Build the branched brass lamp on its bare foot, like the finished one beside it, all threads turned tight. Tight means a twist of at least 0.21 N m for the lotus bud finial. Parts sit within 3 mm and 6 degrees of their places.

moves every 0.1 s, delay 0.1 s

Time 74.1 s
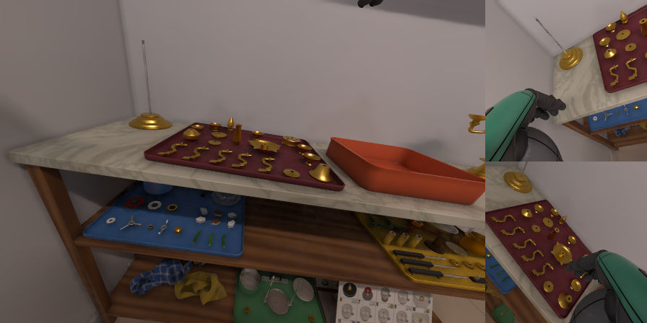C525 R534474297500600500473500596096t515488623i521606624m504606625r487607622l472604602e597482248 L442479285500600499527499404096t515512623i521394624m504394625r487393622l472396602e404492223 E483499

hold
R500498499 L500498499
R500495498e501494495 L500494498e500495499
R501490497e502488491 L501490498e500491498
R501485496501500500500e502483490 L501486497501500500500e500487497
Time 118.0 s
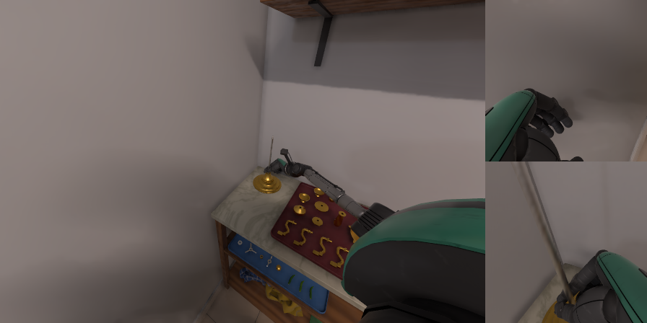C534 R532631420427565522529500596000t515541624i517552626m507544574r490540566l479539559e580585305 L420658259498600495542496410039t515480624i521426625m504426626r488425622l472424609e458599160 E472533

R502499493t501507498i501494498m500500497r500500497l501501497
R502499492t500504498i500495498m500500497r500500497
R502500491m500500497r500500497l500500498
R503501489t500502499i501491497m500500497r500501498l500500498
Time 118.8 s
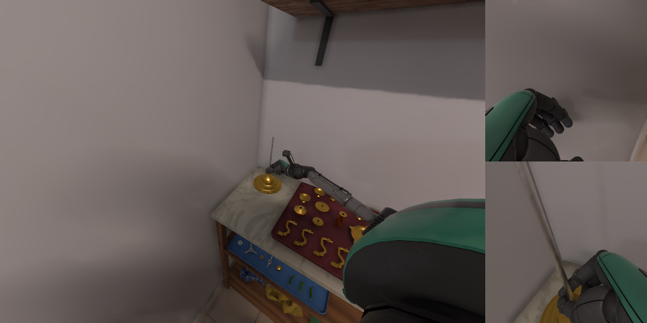C534 R533630416427564522529500596000t515550621i517562628m507544568r490541560l479540554e586585300 L420658258498600494542496410039t515480624i521426625m504426626r488425622l472424609e458599159 E472533

R504502487m500500497
R504502488m500500497r500501498l500501498
R504502490i509452474m500501497r500501498
hold
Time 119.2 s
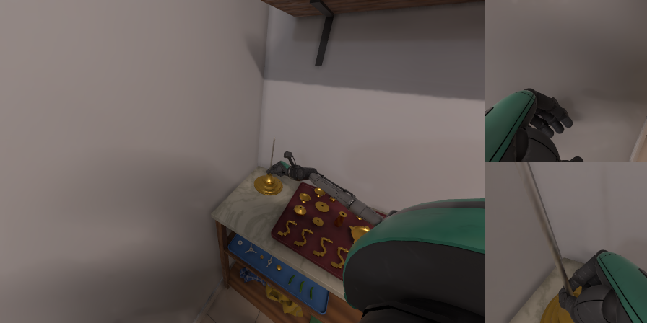C534 R534630413427564522529500596000t516554620i516562628m507544565r490542558l478541552e588585299 L420658258498600494542496410039t515480624i521426625m504426626r488425622l472424609e458599159 E472533

Rl500500499
hold
Rr499501499
R503502493i509454475
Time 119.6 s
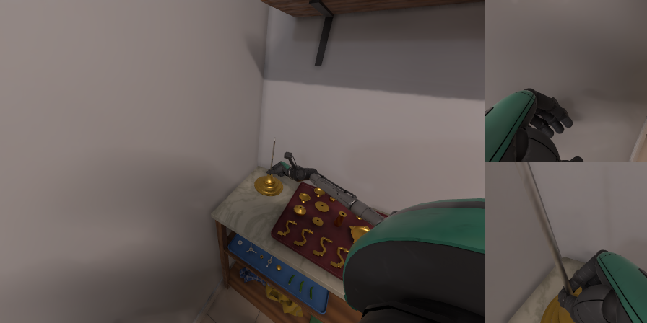C534 R534630413427564522529500596000t517554620i516560627m507545563r490543556l478542551e588585299 L420658258498600494542496410039t515480624i521426625m504426626r488425622l472424609e458599159 E472533

R503502492
R503502491
R503502489
R503502489
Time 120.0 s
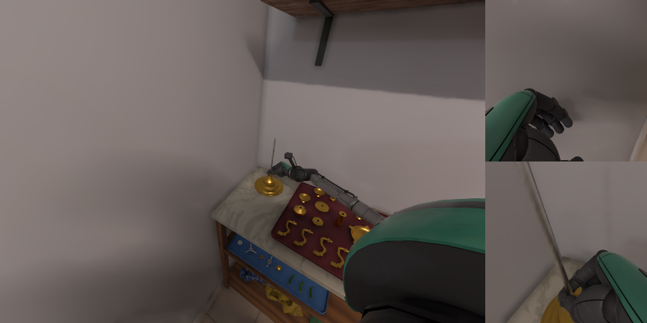C534 R534630412427564522529500596000t518554620i516560627m507545563r490543556l478542551e589585298 L420658258498600494542496410039t515480624i521426625m504426626r488425622l472424609e458599159 E472533

R503501490
R503501491
hold
hold
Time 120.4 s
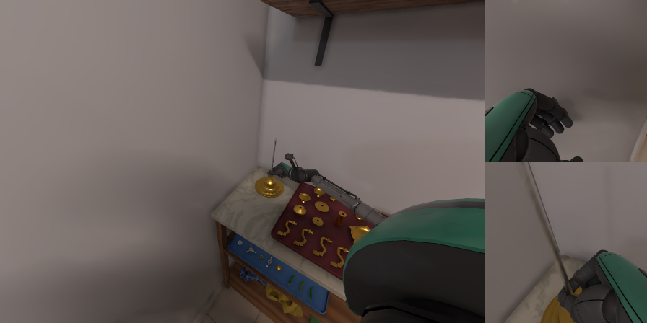C534 R534630410427564522529500596000t518554620i516561627m507545563r490543556l478542551e591585296 L420658258498600494542496410039t515480624i521426625m504426626r488425622l472424609e458599159 E472533

Rt502522487i508458480
Rt501510495i503479494
Rt500499500i500499500
Ri500499499
Rt500499499i500499499
Rt499498500i500498499
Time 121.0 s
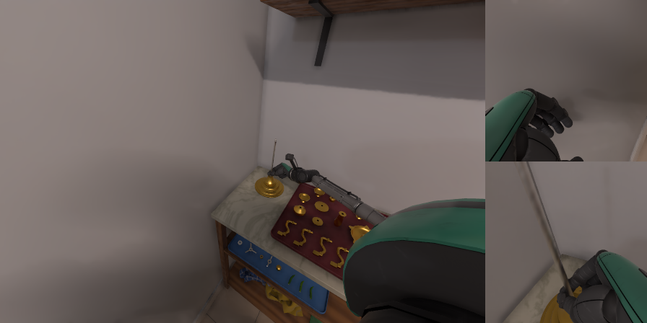C534 R535630410427565522529500596000t518553621i515566628m507545563r490543556l478542551e591585297 L420658259498600495542496410039t515480624i521426625m504426626r488425622l472424609e458599159 E472533

Rt500496500i500499499
Rt498485503i499500498m500498504r500498504l501498504
Rt498478503i500504497m500499504r500499503l500499503
Rt498477503i500508497m500499507r500498506l501498505
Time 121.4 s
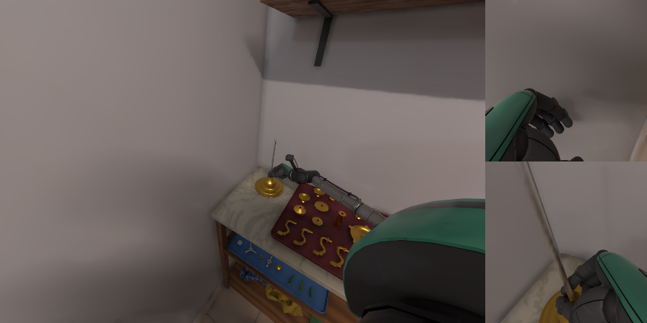C534 R535631409427565522529500596000t517543622i515568627m507544565r490542558l478541553e591585296 L420658259498600495542496410039t515480624i521426625m504426626r488425622l472424609e458599160 E472533

Rt499484501i500508497m500500504r500499504l500500503
Rt499491501i500503500m500500506r500500504l500500503
Ri500499501r500500502l500500502
R499500502t500498500i500497501r500500502
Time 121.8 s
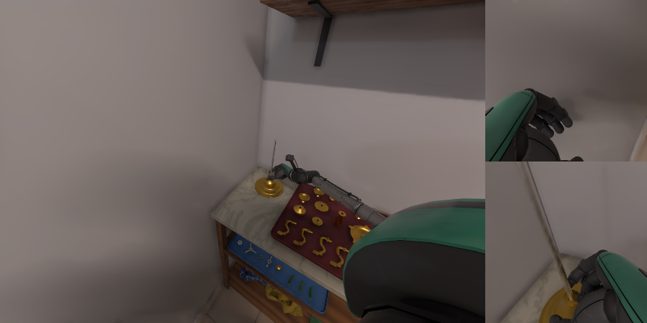C534 R535631409427565522529500596022t515523624i515575624m507544572r490541563l478540557e591585296 L420657259498600495542496410039t515480624i521426625m504426626r488425622l472424609e458599160 E472533

R499499505i500498501m500500501r500500502l501500501
R499499507r500500502l501500501
R500499507
R503498505i500499500r500499501
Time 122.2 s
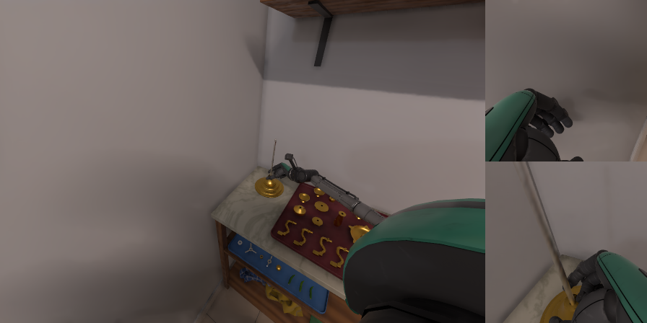C534 R534631411427565522529500596022t515522624i515573626m507544574r490541566l479540559e590585298 L420657259498600495542496410039t515480624i521426625m504426626r488425622l472424609e458599160 E472533

R508498502l500499501
R514497499
R520495495
R526489489e523485490
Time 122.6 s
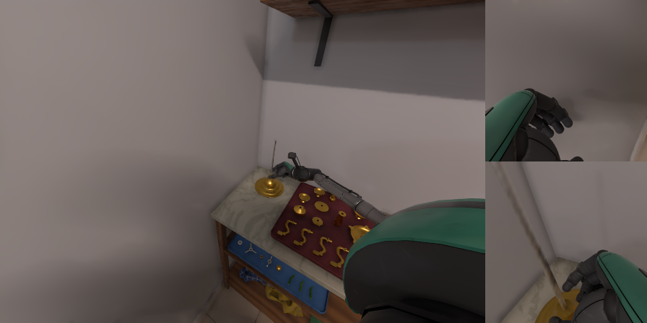C534 R539630412427565522529500596022t515522624i515573626m507544574r490540566l478539560e590584298 L420658259498600495542496410039t515480624i521426625m504426626r488425622l472424609e458599160 E472533

R531482485e530478486
R528479485e528476486
R522482487
R512488492
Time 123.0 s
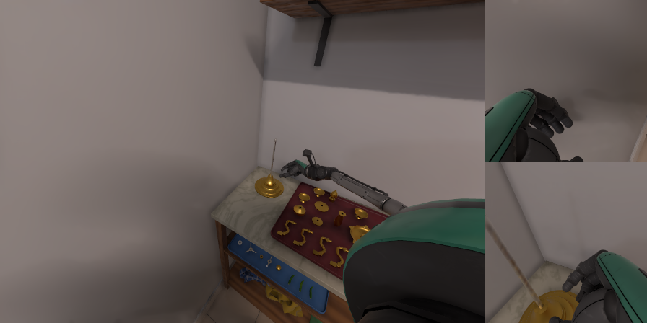C534 R550623406427565523530500596022t515522624i515572626m507544574r490540566l478539560e601576293 L420658259498600495542496410039t515480624i521426625m504426626r488425622l472424609e457599160 E472533

R504495497
hold
hold
hold
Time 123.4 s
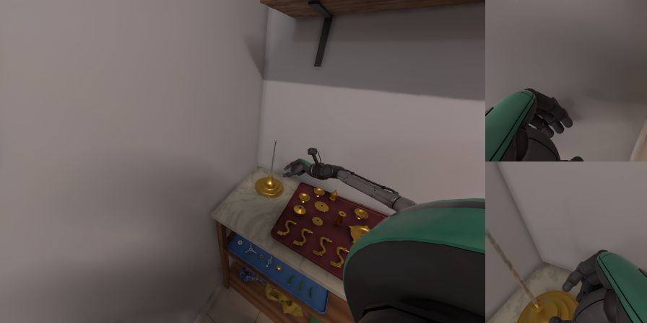C534 R553620405427565523529500596022t515522624i515572626m507544574r490540566l478539560e605573291 L420658259498600495542496410039t515480624i521426625m504426626r488425622l472424609e458599160 E472533

Rt500498500i500503500
Rt499490502i499512502
Rt500478501i500523500
Rt500473499i500525498
Rt501477497i501520497
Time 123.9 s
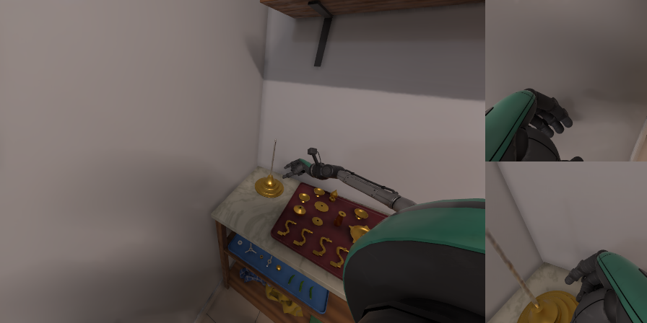C534 R553620405427565523529500596047t515506626i515591627m507544574r490540566l478539560e605573291 L420658259498600495542496410039t515480624i521426625m504426626r488425622l472424609e458599160 E472533

hold
hold
hold
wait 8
R506501494498505500500t500505501i500499500
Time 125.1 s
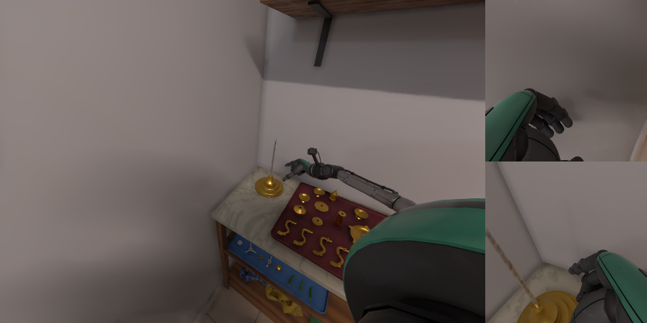C534 R553621405427565523529500596071t515488623i515604624m507544574r490540566l478539560e605573291 L420658259498600495542496410039t515480624i521426625m504426626r488425622l472424609e458599160 E472533

R511503488496510499500t500511501i500493501
R514503482495514498500t500514501i500489501e509505479
R519503479495517497500t500512497i500492499e501528467
R526504477494522496500t499510492e495536464
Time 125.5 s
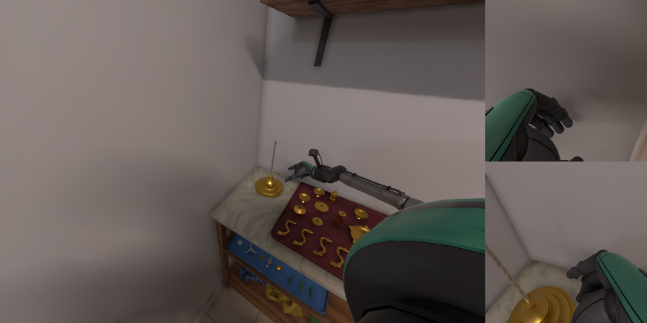C534 R557622401431567528541504591056t516499624i515595627m507544574r490540566l478539560e608571287 L420658259498600495542496410039t515480624i521426625m504426626r488425622l472424609e458599160 E472533

R527505477492526495500i499494491e491533468
R525508477492528495500e488528477
R521509479492528495500t500502498i500498499
R517511481491528495500t498500500i500501500
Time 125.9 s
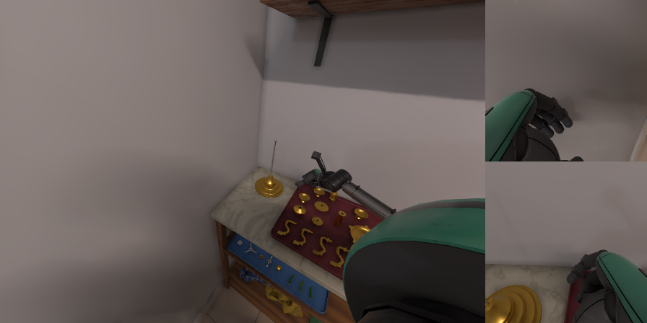C534 R567624393446574541567508574041t515509617i515585621m507544574r490540566l478539560e605584273 L420657259498600495542496410039t515480624i521426625m504426626r488425622l472424609e458599160 E472533

R514513482491527495500i500499498
R513513484491527495500t500499500e486513509
R511514485491527495500i500500498e485511514
R510514486491528495500t502500500e482511517
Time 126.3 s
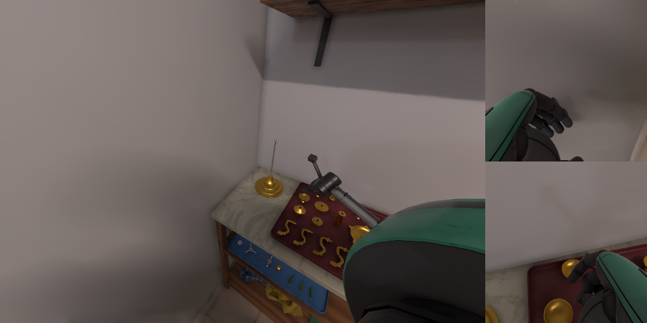C534 R577629384473583549593509536040t513509617i515584618m507544574r490540566l478539560e599591272 L420657259498600495542496410039t515480624i521426625m504426626r488425622l472424609e458599160 E472533

R509514486490527495500t501500500
R509515486490527495500
R509515487491526495500
R508512489492523496500
